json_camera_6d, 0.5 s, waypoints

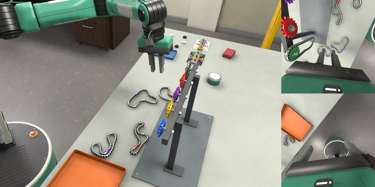R -390 124 575, -5 76 64, -86 30 -42, 110. L 61 -91 899, 11 80 60, -92 -14 37, 22. Camera 704, 5 -77 -64
{"right": {"position": [-0.390, 0.124, 0.575], "rotation": [0.508, 0.573, -0.644, -0.860, 0.295, -0.416], "gripper": 0.110}, "left": {"position": [0.061, -0.091, 0.899], "rotation": [-0.380, 0.589, -0.714, -0.918, -0.145, 0.369], "gripper": 0.022}}

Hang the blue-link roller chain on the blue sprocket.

{"right": {"position": [-0.390, 0.124, 0.575], "rotation": [0.508, 0.572, -0.645, -0.860, 0.296, -0.415], "gripper": 0.110}, "left": {"position": [-0.014, -0.011, 0.976], "rotation": [-0.380, 0.583, -0.718, -0.924, -0.271, 0.269], "gripper": 0.022}}
